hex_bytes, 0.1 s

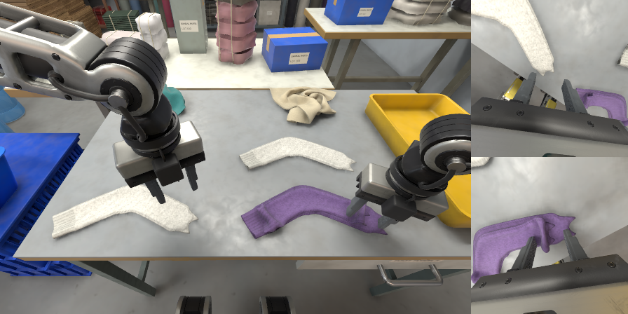R 269 391 183, -3 100 1, 91 3 -41, 50. L -105 311 196, 0 100 0, 89 0 46, 49. Base. Head 0 49. Camera 1157, 0 75 66, 100 0 0

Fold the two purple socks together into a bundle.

8027FF81A8008008008A982E7C58008008008008E9800800800800800
